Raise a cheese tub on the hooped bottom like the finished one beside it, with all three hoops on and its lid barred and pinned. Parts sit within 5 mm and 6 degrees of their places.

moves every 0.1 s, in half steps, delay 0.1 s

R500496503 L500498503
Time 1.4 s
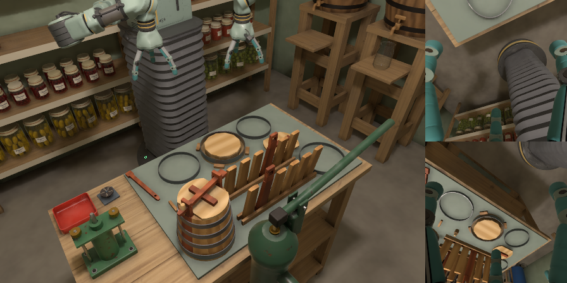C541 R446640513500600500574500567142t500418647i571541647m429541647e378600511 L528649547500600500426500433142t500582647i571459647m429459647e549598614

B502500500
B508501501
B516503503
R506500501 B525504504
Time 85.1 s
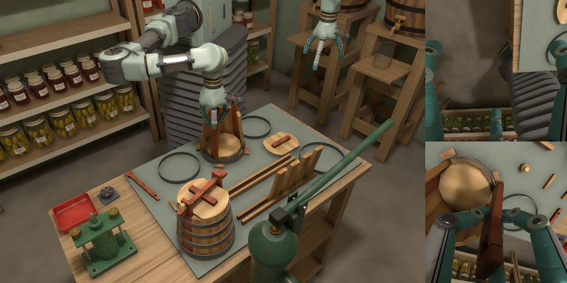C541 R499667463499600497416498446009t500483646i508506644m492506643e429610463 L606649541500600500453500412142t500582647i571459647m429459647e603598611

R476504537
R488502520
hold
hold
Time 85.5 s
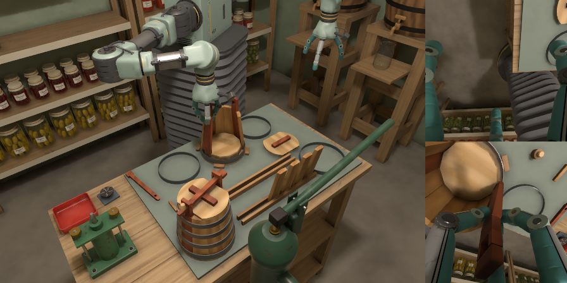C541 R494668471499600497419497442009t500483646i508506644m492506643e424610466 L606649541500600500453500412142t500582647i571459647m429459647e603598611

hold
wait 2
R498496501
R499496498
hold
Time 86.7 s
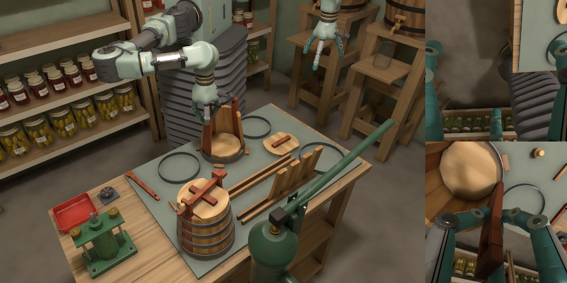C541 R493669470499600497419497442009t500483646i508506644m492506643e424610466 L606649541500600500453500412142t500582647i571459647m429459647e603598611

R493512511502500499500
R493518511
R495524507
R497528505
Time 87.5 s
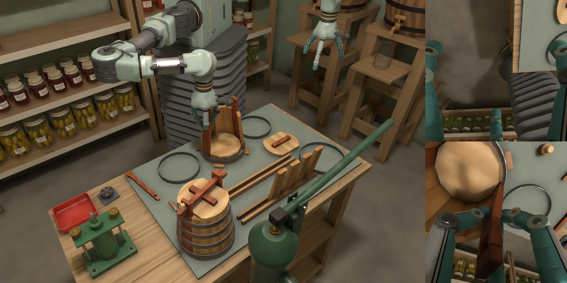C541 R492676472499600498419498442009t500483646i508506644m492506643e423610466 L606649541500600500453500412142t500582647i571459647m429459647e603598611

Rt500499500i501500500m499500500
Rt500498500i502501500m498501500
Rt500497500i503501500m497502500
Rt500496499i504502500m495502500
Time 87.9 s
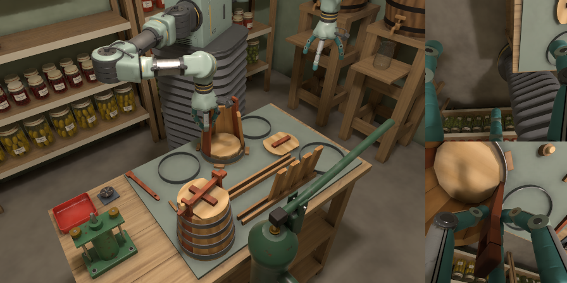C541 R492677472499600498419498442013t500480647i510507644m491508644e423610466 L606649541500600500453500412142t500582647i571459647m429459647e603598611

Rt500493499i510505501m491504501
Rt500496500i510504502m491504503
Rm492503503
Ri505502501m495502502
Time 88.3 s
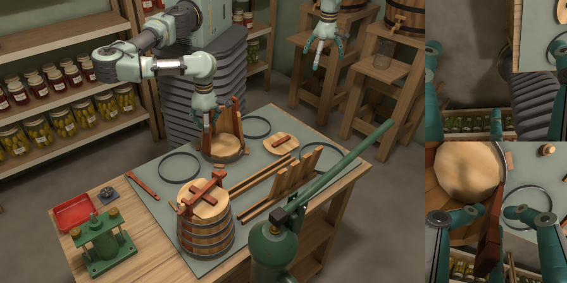C541 R492677472499600498419498442029t500475646i518511646m483511645e423610466 L606649541500600500453500412142t500582647i571459647m429459647e603598611

hold
Rm498501500
hold
Rm499500500
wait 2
R500484503
R498466504
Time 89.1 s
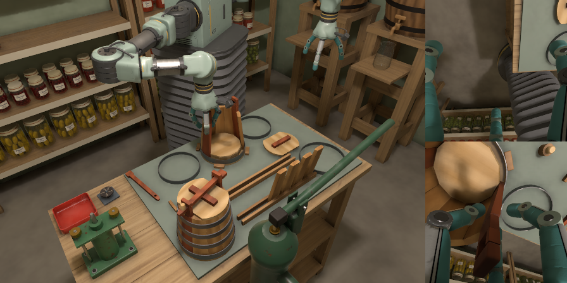C541 R492677472499600498419498442034t500475647i521513646m479512646e423610466 L606649541500600500453500412142t500582647i571459647m429459647e603598611

R498434504
R499406506500502500500
R505384506500504500500
R516376508500508500500
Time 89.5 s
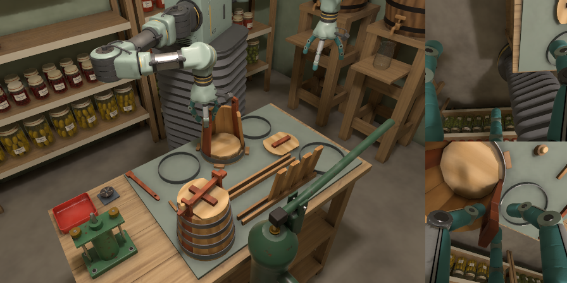C541 R492667472499600498418498442034t500475647i521513646m479512646e422610467 L606649541500600500453500412142t500582647i571459647m429459647e603598611

R541386513502520499500
R568404515502534499500
R600428510502550499500e625480455
R621448498500562500500e638478455
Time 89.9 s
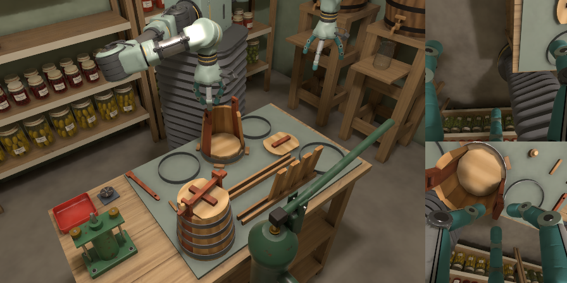C541 R498651473500600499413499451034t500475647i521513646m479512646e429608463 L606649541500600500453500412142t500582647i571459647m429459647e603598611

R630466474500570500500e639478463
R630478451499574498500e630480474
R622486429499574498500
R614492412499572498500
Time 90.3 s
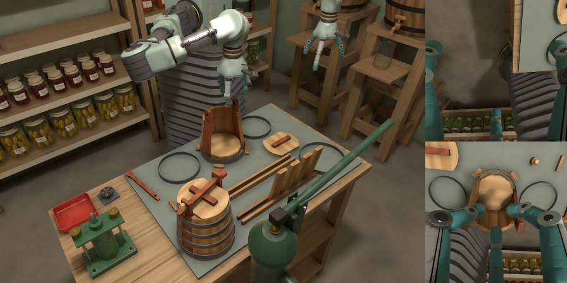C541 R520646467499600499401499490034t500475647i521513646m479512646e453604456 L606649541500600500453500412142t500582647i571459647m429459647e603598611

R609496403499570498500
R606498396499568498500
R604502392498568497500
R600508391498568497500
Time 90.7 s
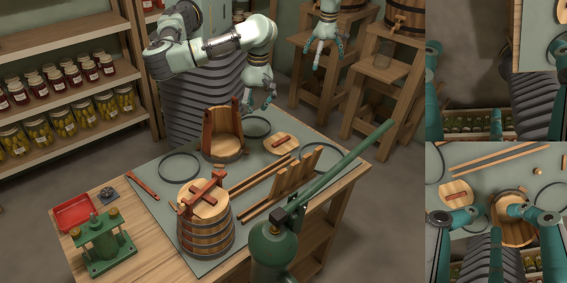C541 R537645452500600500403500526034t500475647i521513646m479512646e468603456 L606649541500600500453500412142t500582647i571459647m429459647e603598611

R587522388499568498500
R572538384497568500500
R547558386497564500500
R524576389497560500500
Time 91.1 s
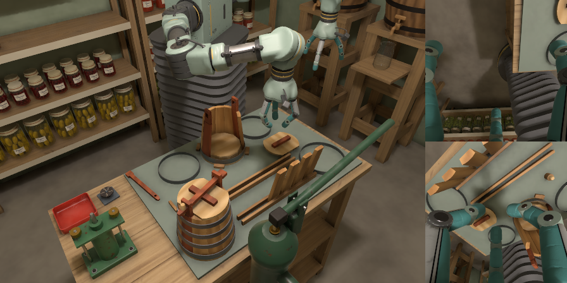C541 R548649437500600500416500555034t500475647i521513646m479512646e480603457 L606649541500600500453500412142t500582647i571459647m429459647e603598612

R504590395498552497500
R488594405498546497500
R482582425499534498500
R482564445497524500500
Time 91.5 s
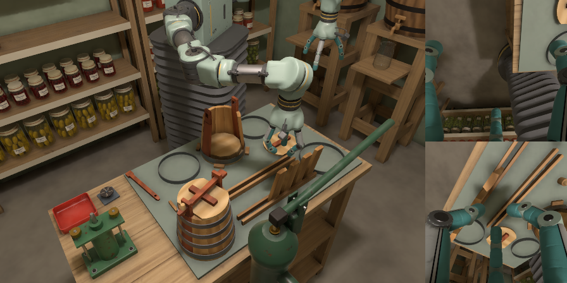C541 R550662420500600500435500576034t500475647i521513646m479512646e489609458 L606649541500600500453500412142t500582647i571459647m429459647e603598612

R486538470497514500500
R492518486497508500500
R496504498
hold
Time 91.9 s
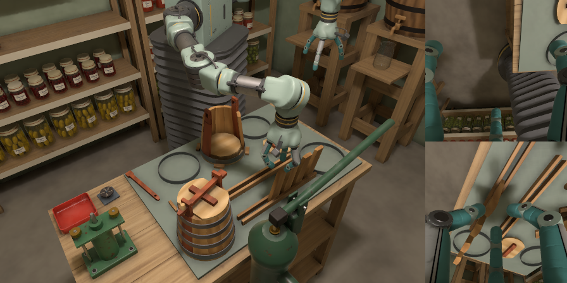C541 R548669415500600499441501581034t500475647i521513646m479512646e492613459 L606649541500600500453500412142t500582647i571459647m429459647e603598612

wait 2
R499504506
R499514506
R502530506502498499500
R501546504
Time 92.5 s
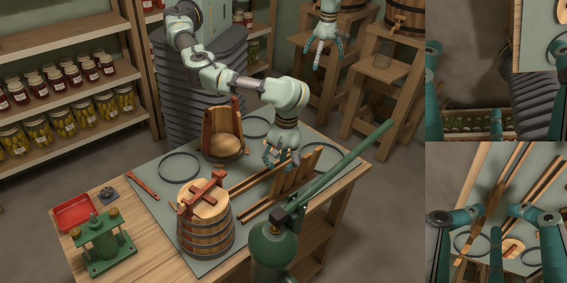C541 R548670415500600499441501581034t500475647i521513646m479512646e492614459 L606649541500600500453500412142t500582647i571459647m429459647e603598612

R501552504
R498550504t500504500i497498500m503498500
R498536504t500512500i490494500m510494500
R498522504t500512500
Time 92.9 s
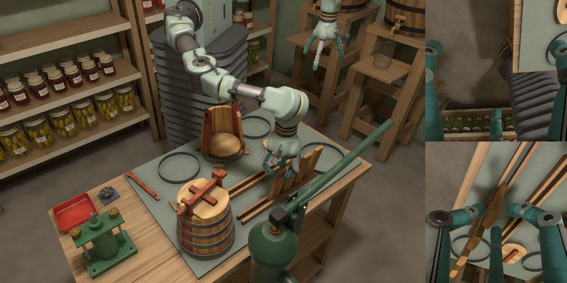C541 R549677415501600500441500581033t500476647i521512646m479512646e493618459 L606649541500600500453500412142t500582647i571459647m429459647e603598612

Rt500502499i498499499m502499499
Rt500505498i494496497m506496497
Rt500509495i490493494m510493494
Rt500513494i487491493m514492492
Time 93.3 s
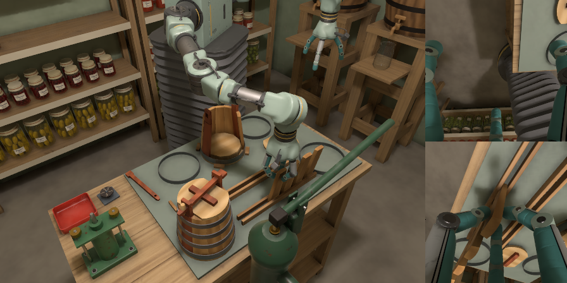C541 R549680415501600500441501581018t500483646i514509646m486509646e493619460 L606649541500600500453500412142t500582647i571459647m429459647e603598612

Ri490492494m511493493
Rt500513494m508492495
Ri495491496m503491497
Ri496490496
hold
Rt500512494m502490497
R498490504
R498480504i497489496m501490497
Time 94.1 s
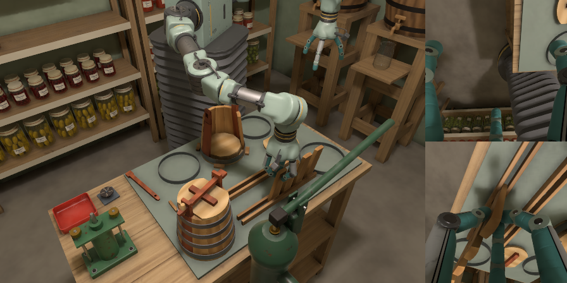C541 R549680415501600500441501581009t500484646i508508644m493508643e493619460 L606649541500600500453500412142t500582647i571459647m429459647e603598612

R495460509
R486438518500498500500
R475426533500490500500t500514493i499490497m500490498
R461426551500474500500
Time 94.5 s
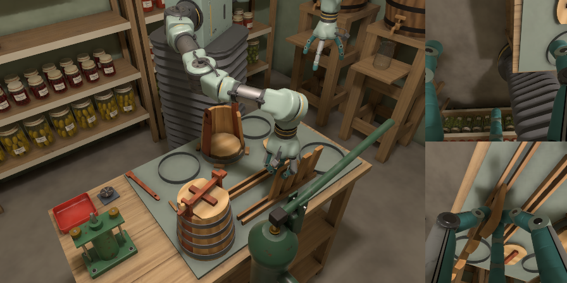C541 R549677415501600500441501580009t500483646i508507644m493507643e492617459 L606649541500600500453500412142t500582647i571459647m429459647e603598612

R448440564498454501500
R442460572498434501500
R439478571498418501500i500490497m499490498
R442492569498408501500e425500493
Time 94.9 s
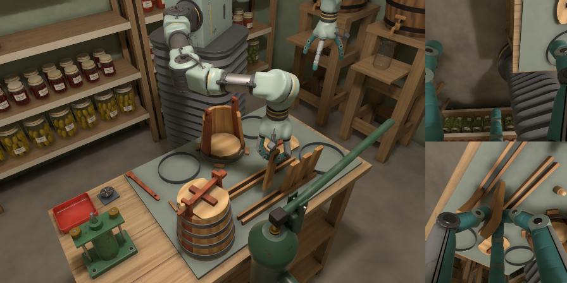C541 R541667424501600499423501564009t500483646i509507644m493507644e475613456 L606649541500600500453500412142t500582647i571459647m429459647e603598612

R444498565500402503500e429504497
R447500565500398503500
R446500563500398503500
R446498563501398502500
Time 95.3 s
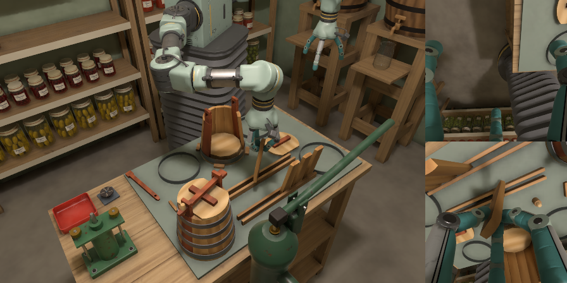C541 R534667432500600498403501525009t500483646i509507644m493507644e466613455 L606649541500600500453500412142t500582647i571459647m429459647e603598612

R444498562501400502500
R444498562500402503500
R447500562498406501500
R449500561498410501500
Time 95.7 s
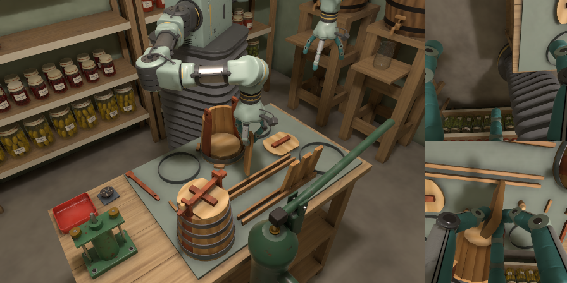C541 R525667443500600498406500467009t500483646i509507644m493507644e454611456 L606649541500600500453500412142t500582647i571459647m429459647e603598612

R450500560500414503500
R451498557500418503500
R448500559500426503500
R443500563500432503500
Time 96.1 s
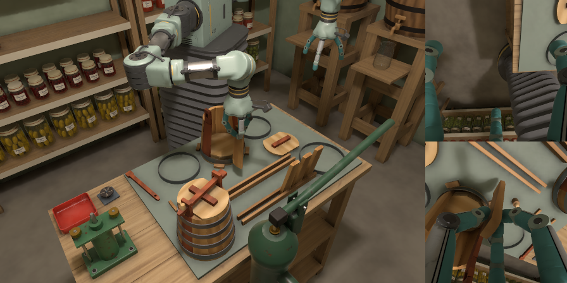C541 R519667450500600497426498433009t500483646i509507644m493507644e448611457 L606649541500600500453500412142t500582647i571459647m429459647e603598612

R435504567498444501500t500515492i500490498
R425508567498456501500
R428510560500470500500
R436510548501482502500
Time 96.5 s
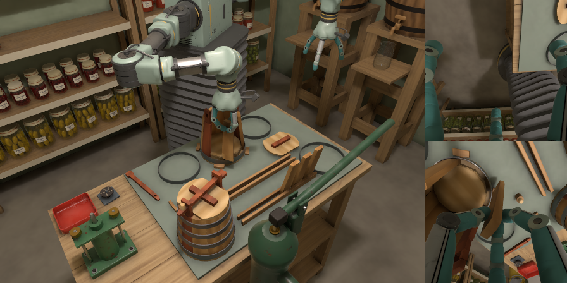C541 R508669460501600496453497412009t500484646i509507645m492507644e436610461 L606649541500600500453500412142t500582647i571459647m429459647e603598611

R455508533
hold
hold
hold
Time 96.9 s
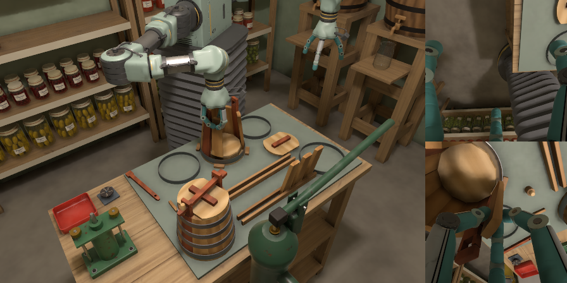C541 R501670465500600497458497409009t500484646i509507645m492507644e431610462 L606649541500600500453500412142t500582647i571459647m429459647e603598611

hold
hold
R495496504
R492498506500500503500
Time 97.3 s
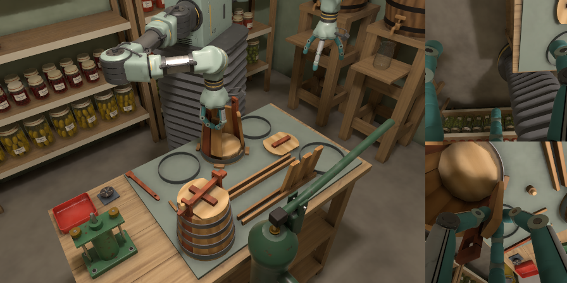C541 R501670465500600497458497409009t500484646i509507645m492507644e431610463 L606649541500600500453500412142t500582647i571459647m429459647e603598611

R489504506
R488510507501498504500
R489518506
R494522505
